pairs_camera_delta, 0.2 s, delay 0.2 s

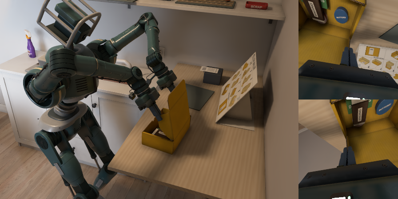R 44 75 1149, 53 83 16, 46 -44 77, 2. L 135 -14 1312, 54 82 18, 42 -45 79, 2. Base. Camera 1726, 3 -86 -51

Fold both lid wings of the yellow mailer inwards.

R: position x=-18 y=+14 z=+22 rotation rx=-5.7 ry=+9.3 rz=-10.0 grip=-1 | L: position x=-22 y=+17 z=+19 rotation rx=-7.1 ry=+3.3 rz=-12.1 grip=-2 | base forward=+0 left=+0 turn_left=+0.0
